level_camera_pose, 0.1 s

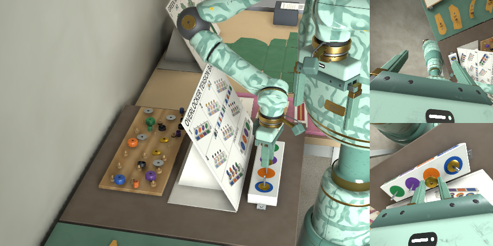R 226 1002 1411, 0 100 0, -43 0 -90, 31. L 264 613 1025, 0 100 0, -66 0 75, 110. Base. Camera 1080, 0 53 85, 100 1 0
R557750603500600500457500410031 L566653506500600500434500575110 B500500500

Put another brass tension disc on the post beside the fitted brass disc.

R557752603500600500457500410022
